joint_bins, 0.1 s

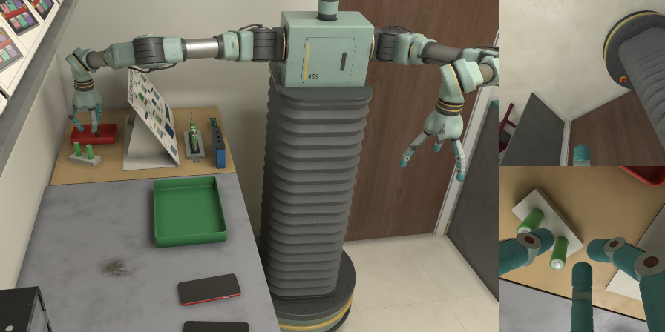R joints 103 64 102 65 49 84 -58, 49 -792 112, 0 0 -100, 2 100 0, 25, tips 0 -34 146, 12 7 147, -12 7 146. L joints 98 36 -86 91 -126 122 -77, 534 198 258, 0 0 -100, 0 -100 0, 142, tips 0 82 147, 71 -41 147, -71 -41 147. Torso joints 482. Base. Camera 1563 -412 929, -83 10 -54, 9 100 3

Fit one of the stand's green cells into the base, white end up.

124 127 135 125 128 125 131 44 128 128 128 128 128 128 128 128 128 128 128 128 128 128 128 128 255 128 128 128 128 128 128 128 128 128 128 128 128 128
